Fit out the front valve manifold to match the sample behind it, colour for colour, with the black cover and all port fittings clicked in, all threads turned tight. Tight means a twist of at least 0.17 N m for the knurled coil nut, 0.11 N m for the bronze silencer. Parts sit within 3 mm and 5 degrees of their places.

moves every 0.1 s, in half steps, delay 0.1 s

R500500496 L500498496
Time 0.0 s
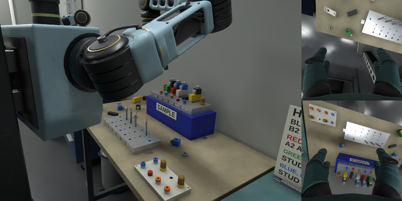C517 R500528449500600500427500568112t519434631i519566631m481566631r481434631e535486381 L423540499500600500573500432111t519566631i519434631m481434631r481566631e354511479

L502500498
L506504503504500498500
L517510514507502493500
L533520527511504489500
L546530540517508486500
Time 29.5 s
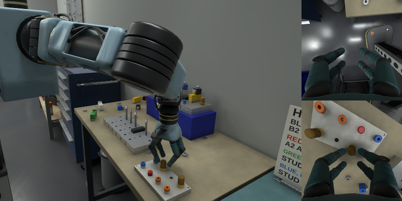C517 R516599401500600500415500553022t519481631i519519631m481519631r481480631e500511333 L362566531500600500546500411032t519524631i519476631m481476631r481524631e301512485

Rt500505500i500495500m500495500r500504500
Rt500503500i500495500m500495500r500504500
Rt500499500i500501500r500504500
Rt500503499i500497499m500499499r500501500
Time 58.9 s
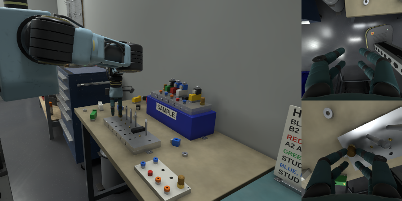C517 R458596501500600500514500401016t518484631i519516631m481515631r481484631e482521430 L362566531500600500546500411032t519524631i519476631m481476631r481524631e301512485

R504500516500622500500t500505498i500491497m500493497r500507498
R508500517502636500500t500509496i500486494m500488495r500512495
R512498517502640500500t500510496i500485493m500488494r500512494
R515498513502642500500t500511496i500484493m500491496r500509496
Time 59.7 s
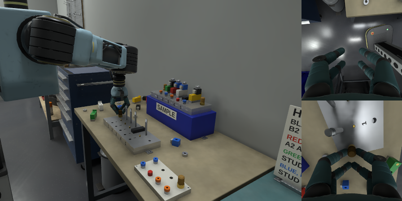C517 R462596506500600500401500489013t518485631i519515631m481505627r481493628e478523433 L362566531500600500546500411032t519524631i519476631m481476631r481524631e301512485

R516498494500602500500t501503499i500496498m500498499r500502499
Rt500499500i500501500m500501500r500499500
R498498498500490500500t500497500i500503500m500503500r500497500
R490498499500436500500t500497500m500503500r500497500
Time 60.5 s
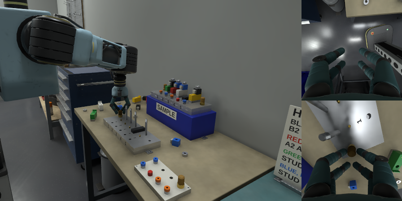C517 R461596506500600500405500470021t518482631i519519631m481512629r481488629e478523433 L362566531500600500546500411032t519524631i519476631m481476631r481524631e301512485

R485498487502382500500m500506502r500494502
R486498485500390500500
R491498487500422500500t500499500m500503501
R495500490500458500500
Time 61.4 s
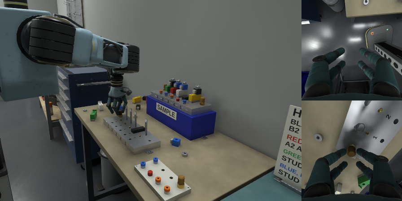C517 R459596504500600500446500416022t518481631i519519631m481519631r481481631e480522432 L362566531500600500546500411032t519524631i519476631m481476631r481524631e301512485

R500498500500508500500
R500498500500512500500t500504500i500495500m500496500r500504500
R502498500500514500500t500499500i500501500m500496500r500504500
R502498498500514500500i500500499m500496500r500504500
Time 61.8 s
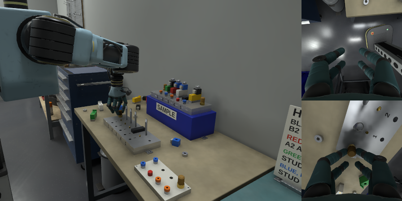C517 R459596504500600500441500419017t518483631i519517632m481514631r481486631e479522432 L362566531500600500546500411032t519524631i519476631m481476631r481524631e301512485

R502500500500516500500t500509497i500484494m500487495r500513495
R502500502500530500500t500520492i500469485m500475486r500525486
R504500504500546500500t500526486i500461475m500468477r500532477
R506498503502558500500m500473481r500527481
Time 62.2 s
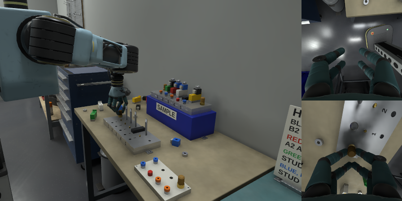C517 R460596505500600500429499430012t518486630i519514631m481505627r481495627e478522433 L362566531500600500546500411032t519524631i519476631m481476631r481524631e301512485

R506498503502560500500t501525487i500462475m500473481r500527481
R504498502500544500500i500462474
R502498500500524500500
hold
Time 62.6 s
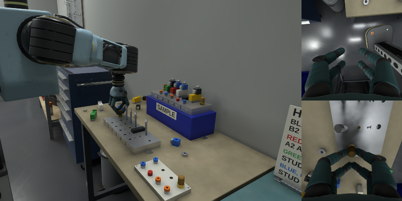C517 R461596505500600500413500450012t518486630i519514631m481505627r481495627e478522433 L362566531500600500546500411032t519524631i519476631m481476631r481524631e301512485

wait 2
R500496498t501519491i500469483m500479487r500521487
Rt500507497i500489495m500492496r500508496
R500494498t500499500i500501500m500501500r500499500
R500492498t500497500i500503500m500503500r500497500
R500486496t500496500i500504500m500504500r500496500
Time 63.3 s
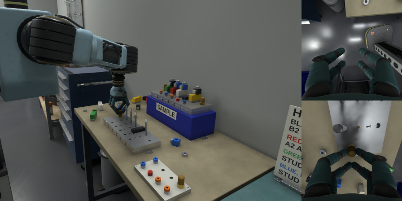C517 R461596505500600500412500452016t518484630i519516631m481507628r481493628e478522433 L362566531500600500546500411032t519524631i519476631m481476631r481524631e301512485

R500476496
R501456492500498500500m500506501r500494501
R505434485500494500500t501498501i500502500m500509502r500491502
R513416467500482498500t501498501i500502500m500509503r500491503
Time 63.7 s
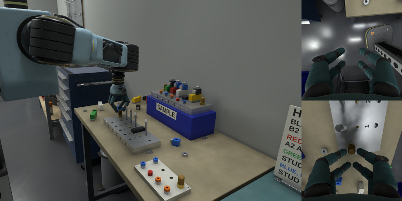C517 R461591505500600500412500452022t518481630i519519631m481512628r481488628e481519432 L362566531500600500546500411032t519524631i519476631m481476631r481524631e301512485

R522412442500468500500m500507502r500493502
R535424408500448500500t500499500m500505501r500495501
R546444379498432500500t500499500i500501500
R555468360498420500500e597468386
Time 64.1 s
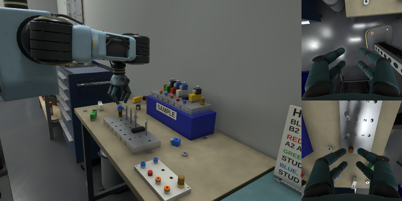C517 R465578495500600501424501435026t518479631i519521631m481520630r481480631e495512421 L362566531500600500546500411032t519524631i519476631m481476631r481524631e301512485

R558488350496414500500
R561502343496412500500
R563512341496410500500
R565518341496410500500
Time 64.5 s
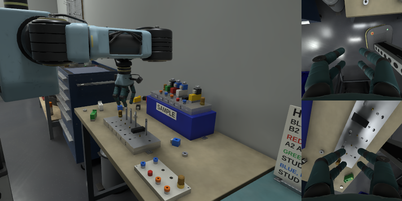C517 R475576471501600502464502407027t518479631i519522631m481521631r481479631e509509399 L362566531500600500546500411032t519524631i519476631m481476631r481524631e301512485

R567524341496410500500
R569526341496410500500
R571528340496410500500e499494329
R571528340498412500500
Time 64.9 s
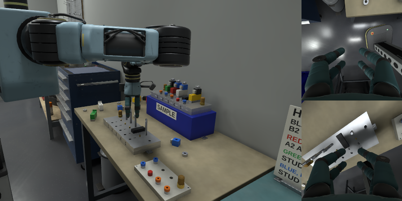C517 R485579448500600501509501400027t518479631i519522631m481521631r481479631e514509378 L362566531500600500546500411032t519524631i519476631m481476631r481524631e301512485

R573528342498412500500
R575528342498410500500
R577528344498410498500
R577528344498410498500
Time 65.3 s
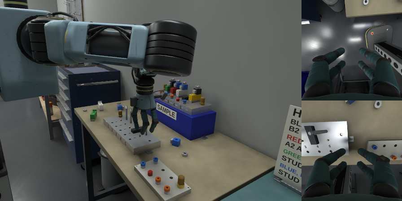C517 R500584419500600501562501422027t518479631i519522631m481521631r481479631e505509342 L362566531500600500546500411032t519524631i519476631m481476631r481524631e301512485

R579528346498410498500
R579528348498410498500
R580528351498412498500
R573524364498420498500e426500441
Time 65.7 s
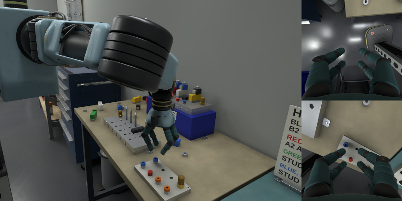C517 R513588394500600502593501463027t518479631i519522631m481521631r481479631e490509323 L362566531500600500546500411032t519524631i519476631m481476631r481524631e301512485

R567522381498430498500e446502459
R550516411498446498500e463504475
R534512438498462500500
R519506466
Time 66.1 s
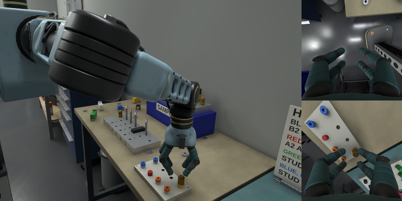C517 R524592376500600501600500501027t518479631i519522631m481521631r481479631e482509317 L362566531500600500546500411032t519524631i519476631m481476631r481524631e301512485

hold
R501500494498498498500
hold
hold
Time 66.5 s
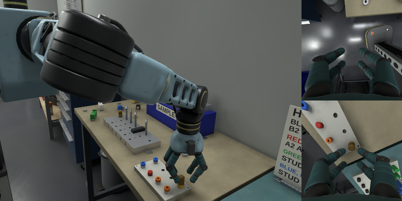C517 R526592373500600500600500507027t518479631i519522631m481521631r481479631e482509317 L362566531500600500546500411032t519524631i519476631m481476631r481524631e301512485

hold
R498508500
R498516502
R498528502
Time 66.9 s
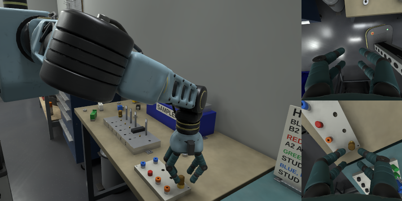C517 R526593373500600500600500507027t518479631i519522631m481521631r481479631e482509317 L362566531500600500546500411032t519524631i519476631m481476631r481524631e301512485

R500534500
R500532500
R498524498t500505500i500495500m500495500r500505500
R498514500m500491500r500509500
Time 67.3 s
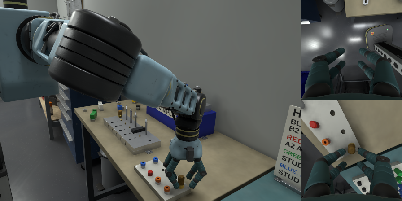C517 R526598373500600500600500507026t518479631i519522631m481521631r481479631e485509318 L362566531500600500546500411032t519524631i519476631m481476631r481524631e301512485

R498508500t500505500i500495500m500496500r500504500
Rt500505500i500495500m500496500r500504500
Rt500505500i500495500m500497500r500503500
R500500498t500502499i500496498m500497499r500503499
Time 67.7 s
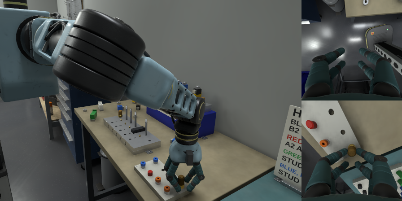C517 R525600373500600500600500507016t518485631i519517631m481515631r481485631e485509319 L362566531500600500546500411032t519524631i519476631m481476631r481524631e301512485

Rt500504497i500491496m500493497r500507497
R500498498t500506497i500489495m500492497r500508497
R500494500i500489496m500493497r500507497
R498486500t500507498
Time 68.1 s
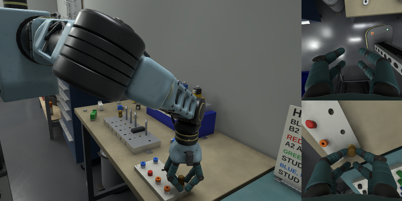C517 R526600373500600500600500507014t518485630i519515631m481508628r481492628e485509319 L362566531500600500546500411032t519524631i519476631m481476631r481524631e301512485

R498476504500498500500
R494464519500488500500
R490456537500476500500
R481462568500458500500
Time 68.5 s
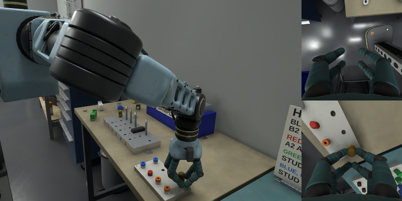C517 R525596375500600500599500511014t518485630i519515631m481507628r481493628e484509318 L362566531500600500546500411032t519524631i519476631m481476631r481524631e301512485

R473474597500442500500
R468488622500428500500
R463494638500420502500
R460498647500416502500e590504600
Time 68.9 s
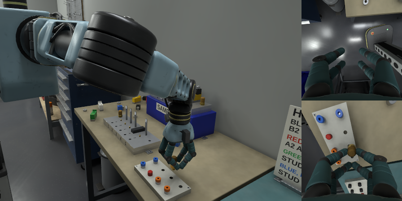C517 R521591391501600500590500543014t518485630i519515631m481507628r481493628e495509327 L362566531500600500546500411032t519524631i519476631m481476631r481524631e301512485

R457500651500414502500e586502614
R455498651502412500500e579496631
R452498649502412500500e566498636
R457498639502420500500
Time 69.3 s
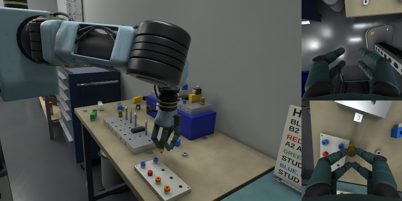C517 R514592416500600499558501582014t518485630i519515631m481507628r481493628e509510349 L362566531500600500546500411032t519524631i519476631m481476631r481524631e301512485

R462498620502430500500
R469504589502448500500
R480508560504466500500
R489508531502482500500
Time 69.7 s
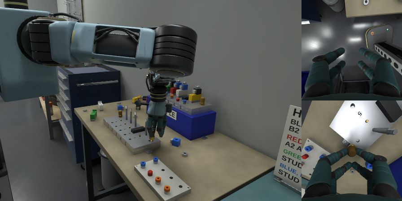C517 R507592436500600499522501597014t518485630i519515631m481507628r481493628e513510366 L362566531500600500546500411032t519524631i519476631m481476631r481524631e301512485

hold
R498502502
R500500498502500500500
hold
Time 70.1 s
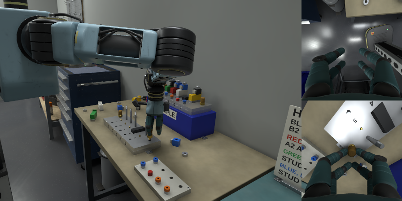C517 R506593439500600499517501599014t518485630i519515631m481507628r481493628e513511368 L362566531500600500546500411032t519524631i519476631m481476631r481524631e301512485

hold
R498502496502500502500
R498504496
R500506496
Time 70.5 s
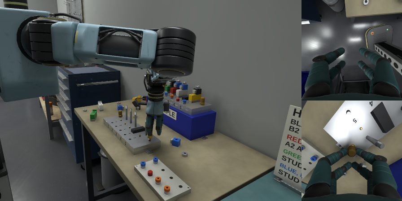C517 R506593439500600500517500599014t518485630i519515631m481507628r481493628e513511367 L362566531500600500546500411032t519524631i519476631m481476631r481524631e301512485

R500506496
R500508498
hold
R500504498
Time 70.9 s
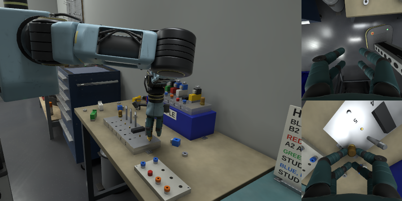C517 R506594439499600501517499599014t518485630i519515631m481507628r481493628e513512367 L362566531500600500546500411032t519524631i519476631m481476631r481524631e301512485

hold
hold
hold
R498502498t500508498i500488496m500496499r500504499
R498504498500508500500t500509497i500485495m500494498r500506498
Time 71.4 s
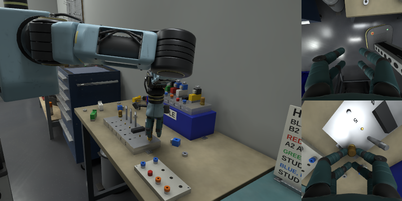C517 R506595439500600501517499599014t518485631i519515631m481507628r481493628e513512367 L362566531500600500546500411032t519524631i519476631m481476631r481524631e301512485

R497504492500548500500i500485494m500493497r500507497
R492502485500594500500t500510496i500484494m500493497r500507497
R488502481500630500500
R484502481500644500500e497506486
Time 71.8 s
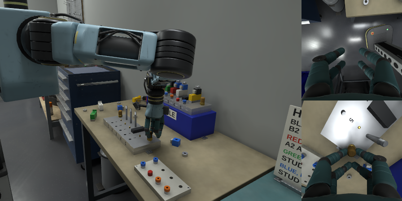C517 R506595438500600501539500592013t518485631i519515631m481506628r481494628e513512366 L362566531500600500546500411032t519524631i519476631m481476631r481524631e301512485

R480502484500648500500e497506490
R477502488500650500500e499502492
R475502494500650500500
R476500498500650500500
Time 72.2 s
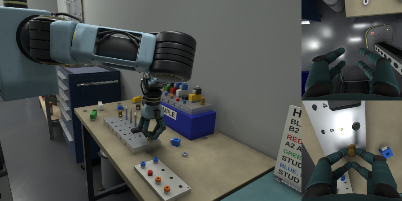C517 R503595435500600501598499521013t518486631i519515631m481506628r481494628e512513364 L362566531500600500546500411032t519524631i519476631m481476631r481524631e301512485

R476502504500650500500
R481502508500642500500t500508498i500488496m500495498r500505498
R487500507500606502500t500503499i500496498m500498499r500502499
R492500503500556502500t500499500i500501500m500501500r500499500
